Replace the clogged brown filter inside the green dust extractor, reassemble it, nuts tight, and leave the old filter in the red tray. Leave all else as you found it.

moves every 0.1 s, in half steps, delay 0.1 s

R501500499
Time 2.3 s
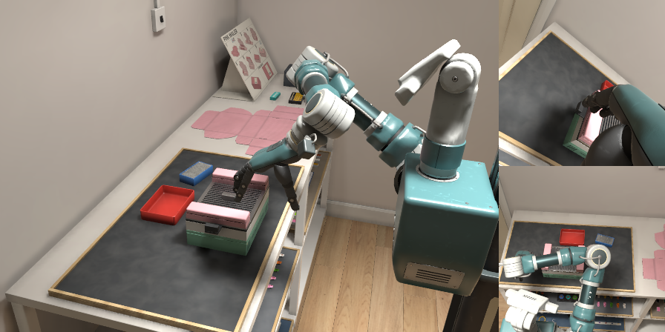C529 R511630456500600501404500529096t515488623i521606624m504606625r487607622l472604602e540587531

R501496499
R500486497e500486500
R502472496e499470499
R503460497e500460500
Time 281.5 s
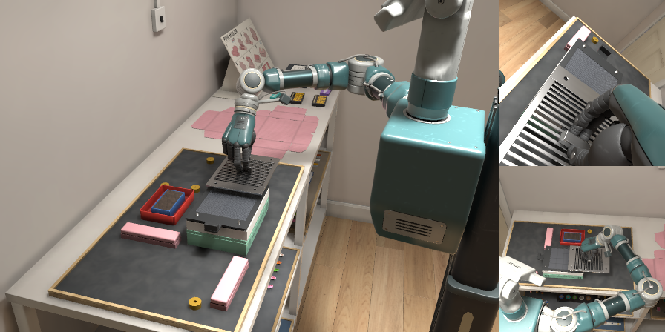C529 R500654536501600501472501404009t515531624i523555625m507555625r490540563l479539557e582601572

R500474497r500501497l500500498
R500468497
R503476497r500501497l500500498
hold
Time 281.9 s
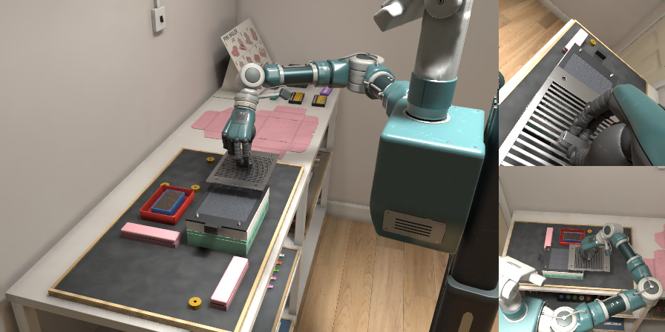C529 R500649536501600501472501404009t515531624i524554625m507555625r490541559l479540554e582600572

Rr500501498l500501498
R500498497
R500498494
R496494484r500501499l500501499
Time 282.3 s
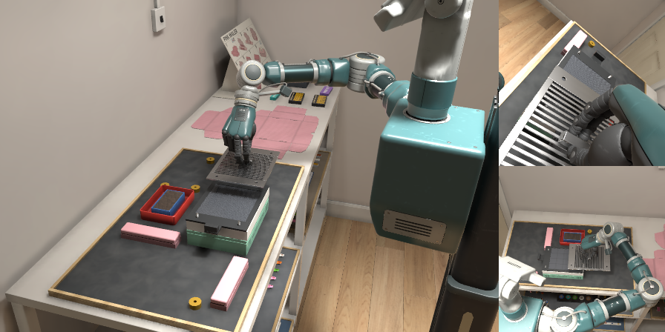C529 R500649536501600501472501404009t515531624i524554625m507555625r490541557l478541552e582600572

R492490471
R487490454e482492498
R483494439500502500500e473492495
R481496427e465496492
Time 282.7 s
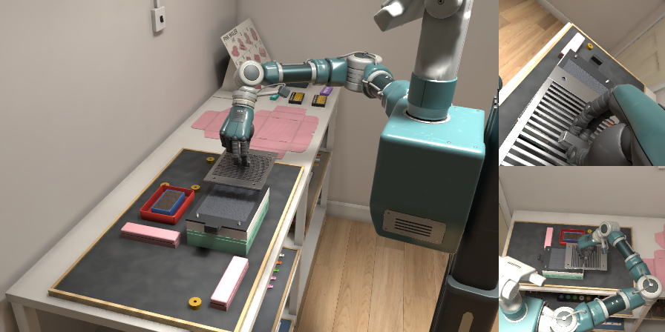C529 R498648528501600501472501404009t515531624i524554625m507555625r490542556l478541551e578598571

R480498423501502499500e461496490
R481500427e459496489
R483502436500502500500e461496488
R487506446500502500500e469504491
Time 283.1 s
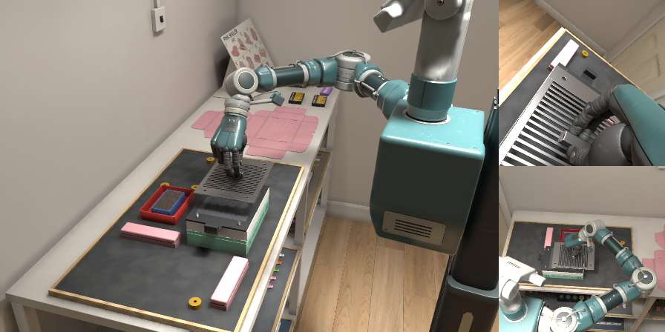C529 R493648513502600501470502404009t515531624i524554625m507555625r490542556l478541551e569597569

R490512454e475506491
R491516467
R495514480
R499512487
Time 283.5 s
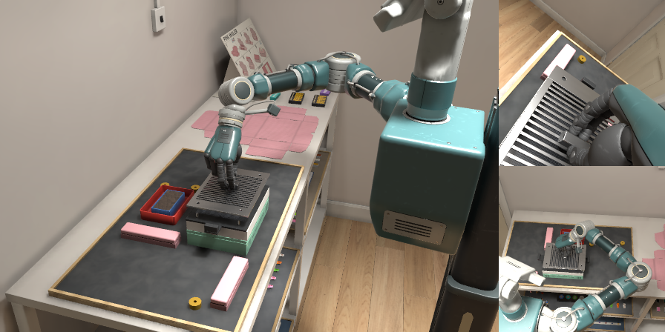C529 R490651505502600501470502405009t515531624i524554625m507555625r490542556l478541551e564598567

R502508493
hold
hold
hold
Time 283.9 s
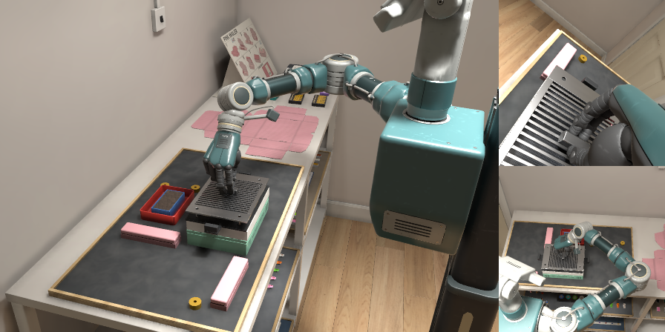C529 R490653504502600501470502405009t515531624i524554625m507555625r490542556l478541551e564599567

R499502499500500497500
R499506499499500496500
R500508500
R501508499
R501506499
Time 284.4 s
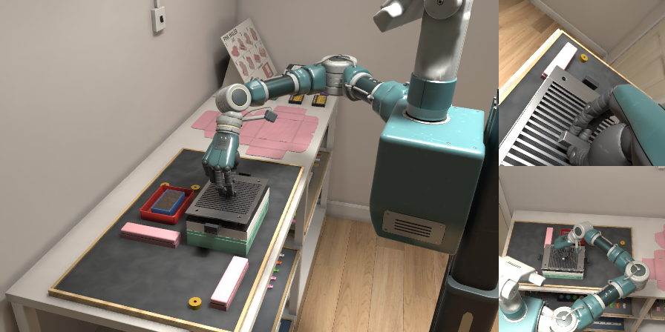C529 R490654504504600500470502405009t515531624i524554625m507555625r490542556l478541551e563600566

R502504496
R500504494
R500504494
R500502497
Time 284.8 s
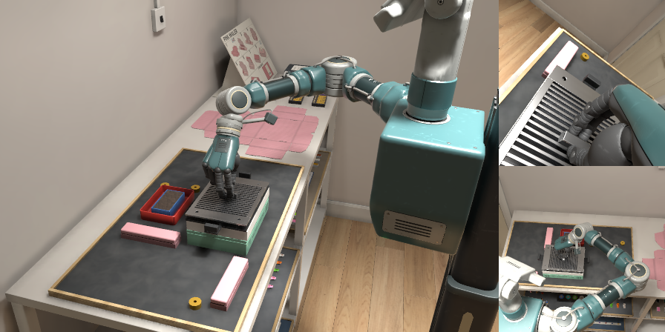C529 R490656504504600501470502405009t515531624i524554625m507555625r490542556l478541551e563601566

R501502499
hold
hold
hold
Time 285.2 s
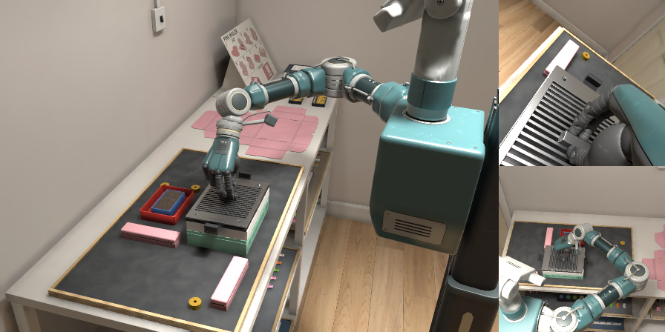C529 R490657504504600501470502405009t515531624i524554625m507555625r490542556l478541551e563601566

R501500499
R503504497501500501500
hold
R502502496
hold
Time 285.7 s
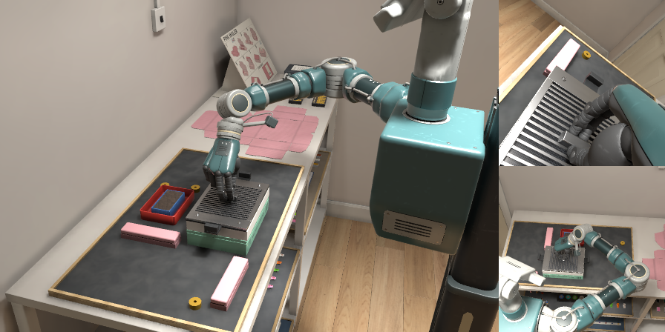C529 R490657504503600501470502405009t515531624i524554625m507555625r490542556l478541551e563601566

hold
Rt502517494i498492496m499492496r500501500
Rt501506499i499497499m499497499
R501500499t500499500i500501500m500501500r500499500
Rt500499500i500501500m500501500r500499500
Rt500498500i500502500m500502500
Rt500498500i500502500m500502500
Rt500495500i500508500m500507500r500500501l500499501
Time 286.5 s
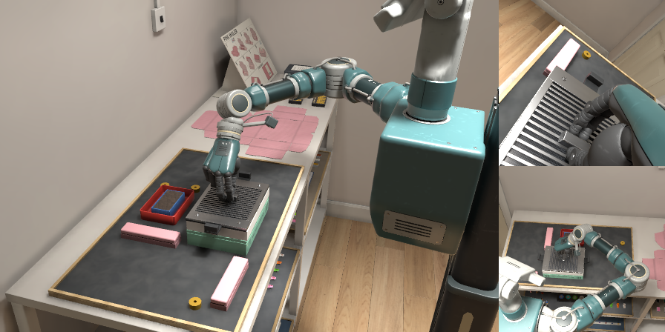C529 R490657504504600501470502405013t515529624i524557625m507557626r490542556l478541551e563602566

Rt500496500i500508500m500509499r500498503
Rt500499500m500507500r500499506l500499504
Rt500502500i500503500r500499504
R500498497t500503500r500500503l501499506
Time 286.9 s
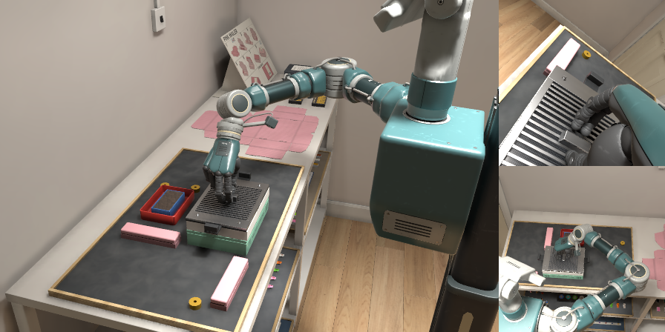C529 R490658504504600501470502405025t515525624i524565625m507566625r491540560l478540553e563602566

R500488497r500500502
R500476497t500498500i500503500m499502500l501499504
R501468499t500492500i500509500m499508500r500500502
R500464506500504500500r500500502
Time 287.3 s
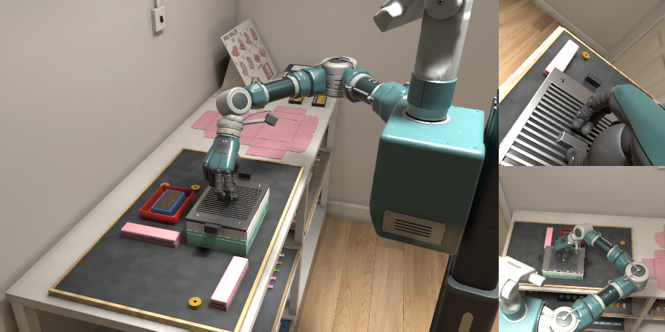C529 R490654504503600501470502405026t515526624i524567625m506567626r491540563l479539559e563600567

R496466531500514500500e520482509
R490472559501526501500r500500502e532480511
R483488584501536501500
R480504601500542500500
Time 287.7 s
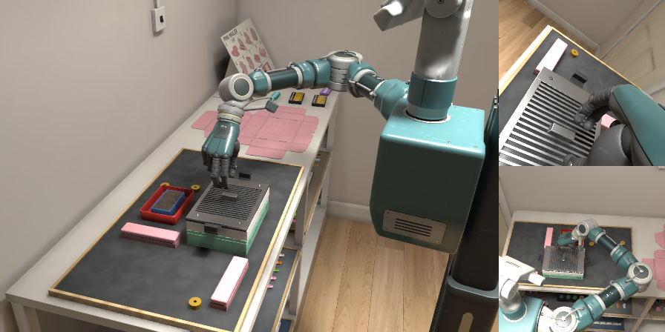C529 R489648514503600501457502410039t515520624i524574625m506574626r491540565l479539559e570597569

R478512608499546501500
R478516608500546503500e537504510
R480522607501546501500e528502506
R479528605501544501500e521504505
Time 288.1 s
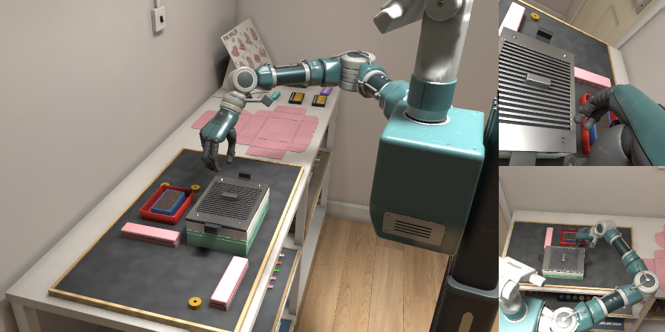C529 R484651538502600499429501429040t515520624i524574625m506574626r491540566l479539559e578598571

R480534604501544501500
R480534604503544503500
R480536604504544502500
R480536604503544500500
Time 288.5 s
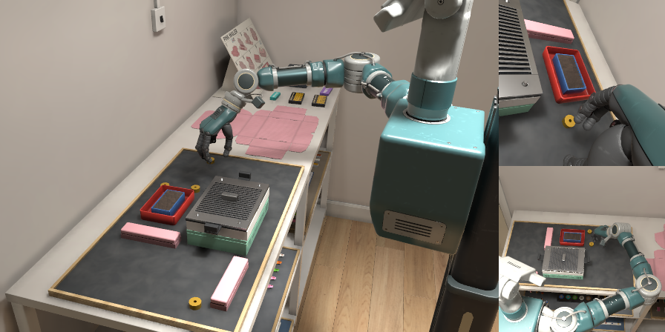C529 R479658562501600499410501457040t515520624i524574625m506574626r491540566l479539559e580600571

R480538601501544501500
R479536600501544501500e478512494
R483534587501538501500e472508494
R485530569503530503500
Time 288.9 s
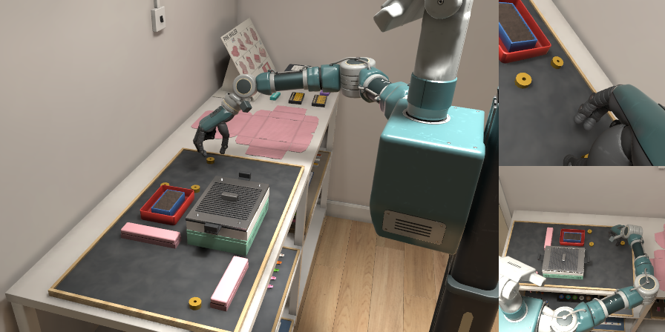C529 R475667585501600499401501489040t515520624i524574625m506574626r491540566l479539559e575603570

R489528544504520502500
R495526524503512500500
R498516507
hold
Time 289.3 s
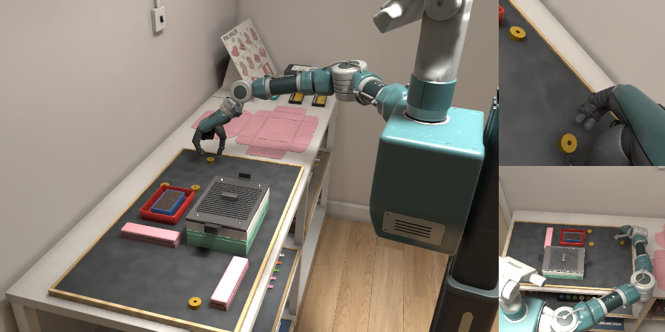C529 R473673594500600500400500502040t515520624i524574625m506574626r491540566l479539559e572605569

hold
hold
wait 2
R500506497
R499512496500502500500
